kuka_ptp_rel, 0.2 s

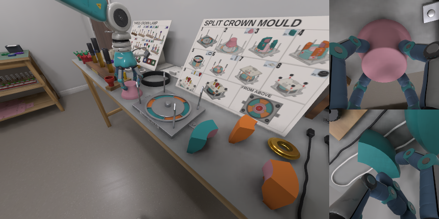R joints 84 135 -144 71 -47 53 -135, -34 -787 85, 0 1 -100, -45 -89 0, 0, tips 0 22 82, 28 0 123, 0 -4 106, -28 0 123. L joints 86 43 -102 69 -75 64 -55, 554 245 49, -1 0 -100, -8 -100 0, 54, tips 0 33 122, 33 0 123, 0 -34 123, -34 0 123. Torso joints 496. Base. Head 11 38. Camera 160 17 252, 77 16 -62, 20 -98 0

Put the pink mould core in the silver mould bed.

R: PTP_REL {A1 0.20, A2 -0.01, A3 -0.21, A4 -0.17, A5 0.08, A6 0.04, A7 -0.14}
L: PTP_REL {A1 1.85, A2 1.27, A3 0.50, A4 1.87, A5 0.47, A6 1.57, A7 0.82}
L: GRIP(39.2)
